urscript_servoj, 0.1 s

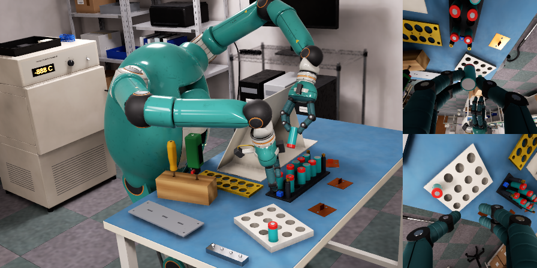R joints 85 69 -70 70 -64 81 84, 556 -311 177, 0 38 -93, -39 85 35, 29, tips 0 -23 145, 12 22 147, -12 22 146. L joints 131 35 -129 79 -4 45 16, 518 -48 227, -4 -53 -84, 100 -7 -1, 16, tips 0 17 145, 12 -16 147, -12 -17 146. Torso joints 473. Base. Camera 1053 -1454 793, -50 79 -35, 86 50 -8
servoj([1.4805, 1.2122, -1.2217, 1.2176, -1.1253, 1.4211, 1.4629]) # right
rq_move(197) # right
set_thumb([0.000, -0.023, 0.145]) # right
set_index([0.012, 0.022, 0.147]) # right
set_middle([-0.012, 0.022, 0.146]) # right
servoj([2.2942, 0.6036, -2.2429, 1.3750, -0.0708, 0.7786, 0.2757]) # left
rq_move(222) # left
set_thumb([0.000, 0.017, 0.145]) # left
set_index([0.012, -0.016, 0.147]) # left
set_middle([-0.012, -0.017, 0.146]) # left
set_torso([0.473])
set_base([0.000, 0.000, 0.0000])

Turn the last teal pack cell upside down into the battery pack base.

servoj([1.5085, 1.1813, -1.2885, 1.2146, -1.2532, 1.4229, 1.5008]) # right
rq_move(198) # right
set_index([0.012, 0.022, 0.146]) # right
servoj([2.3193, 0.5150, -2.2764, 1.3287, -0.1831, 0.8288, 0.3874]) # left
rq_move(252) # left
set_thumb([0.000, 0.001, 0.139]) # left
set_index([0.012, -0.003, 0.141]) # left
set_middle([-0.012, -0.003, 0.141]) # left
